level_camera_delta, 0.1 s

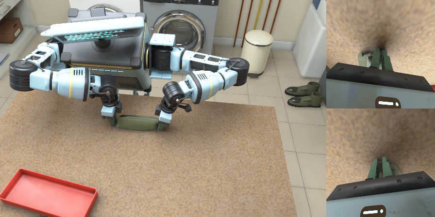R -215 981 904, 0 100 1, 16 -1 99, 12. L -6 980 876, -24 97 4, -14 0 -99, 8. Base. Camera 995, 0 70 71, 100 -1 0

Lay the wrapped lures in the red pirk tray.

R500484499499500500494 L500483499500500500497 B500500500
